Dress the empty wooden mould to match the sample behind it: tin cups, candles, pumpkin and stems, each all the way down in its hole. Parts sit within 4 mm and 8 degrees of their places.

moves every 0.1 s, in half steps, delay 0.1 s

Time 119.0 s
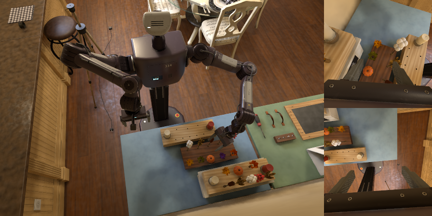C563 R462732342500600500402500481110e402657390 L574805329455586478456500590068e616734419

L544584485514502472500
L540598489513498473500
L528604492510496479500
L517606492507496482500
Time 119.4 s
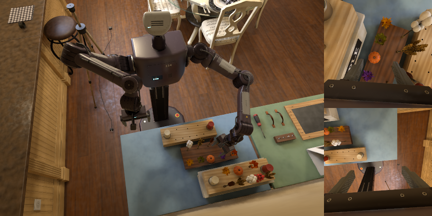C563 R462732341500600500402500481110e402657390 L582827325470594486456499590068e609738407

L504606493504498487500
L494600494503500492500
L490580496501500493500
L490556496
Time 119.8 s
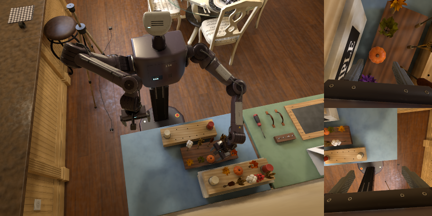C563 R462732342500600500402500481110e402657390 L581845324476596489456500590068e600746399

L493528499
hold
hold
hold
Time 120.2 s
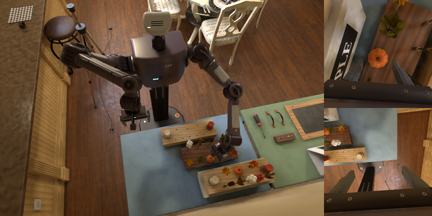C563 R462732342500600500402500481110e402657390 L580849323477597488456500590068e598748398

hold
hold
L496512501
L493528499
L490536498
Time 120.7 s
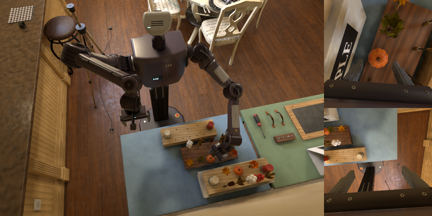C563 R462732342500600500402500481110e402657390 L580853323477597488456500590068e596749397

L487540498
L489538500
L490530498e468508476
L494514500
